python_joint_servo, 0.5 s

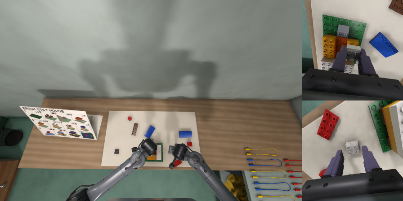R joints -23 24 -30 105 -26 -72 78, 197 -159 857, 0 0 -100, 29 96 0, 46. L joints -9 12 -53 101 11 -86 -48, 226 10 900, 1 0 -100, 100 -2 1, 31. Torso joints 658. Base. Head 0 68. Camera 217 0 1766, 37 0 -93, 0 -100 0
right.servo_j([-0.396, 0.416, -0.518, 1.837, -0.450, -1.259, 1.367])
right.gripper.move(0.046)
left.servo_j([-0.165, 0.206, -0.927, 1.762, 0.191, -1.493, -0.837])
left.gripper.move(0.031)
torso.move(0.658)
base.move(0.000, 0.000, 0.000)
head.move(-0.001, 1.187)

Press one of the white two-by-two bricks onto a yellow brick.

left.servo_j([-0.168, 0.201, -0.923, 1.743, 0.188, -1.475, -0.840])
left.gripper.move(0.000)
head.move(0.000, 1.187)
